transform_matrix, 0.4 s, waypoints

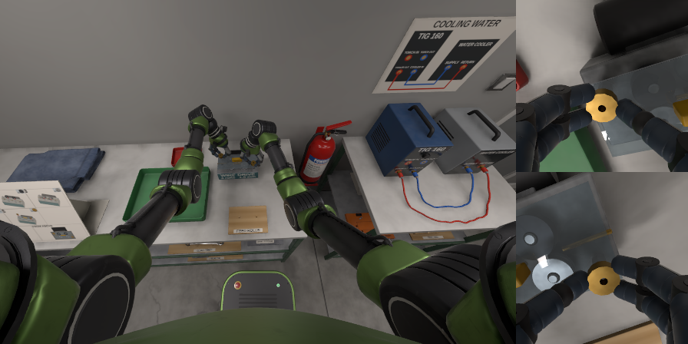R 649 25 960, -2 -10 -99, -20 -97 10, 17, tips 0 -18 144, 12 16 145, -12 16 145. L 696 190 962, 4 9 -100, -38 -92 -9, 17, tips 0 19 144, 12 -14 145, -12 -15 145. Base. Head 0 57. Camera 107 2 1720, 54 0 -84, 0 -100 0
right matrix: 0.980 -0.200 -0.023 0.649 -0.201 -0.975 -0.098 0.025 -0.003 0.101 -0.995 0.960; gripper: 0.017; thumb: 0.000 -0.018 0.144; index: 0.012 0.016 0.145; middle: -0.012 0.016 0.145
left matrix: 0.925 -0.378 0.036 0.696 -0.380 -0.921 0.088 0.190 0.000 -0.095 -0.995 0.962; gripper: 0.017; thumb: 0.000 0.019 0.144; index: 0.012 -0.014 0.145; middle: -0.012 -0.015 0.145
base: 0.000 0.000 0.000
head: 0.001 0.996

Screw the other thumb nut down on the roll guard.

right matrix: 0.579 -0.812 -0.072 0.648 -0.815 -0.577 -0.050 0.024 -0.002 0.088 -0.996 0.961; gripper: 0.002; thumb: 0.000 0.001 0.136; index: 0.012 0.005 0.141; middle: -0.012 0.006 0.141
left matrix: 0.422 -0.904 0.072 0.696 -0.906 -0.421 0.037 0.190 -0.003 -0.081 -0.997 0.963; gripper: 0.002; thumb: 0.000 0.003 0.138; index: 0.012 -0.003 0.141; middle: -0.012 -0.004 0.141
head: -0.002 0.994
